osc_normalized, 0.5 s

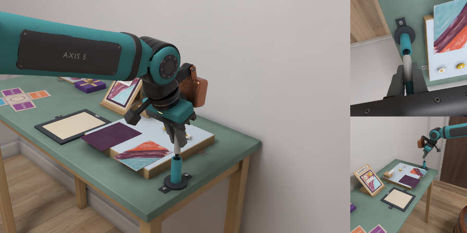R 710 52 93, 37 4 -93, -12 99 0, 15. Camera 200 -510 514, 60 68 -43, 76 -65 4

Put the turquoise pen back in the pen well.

[0.000, -0.003, -0.056, 0.000, 0.000, 0.000, 1.00]
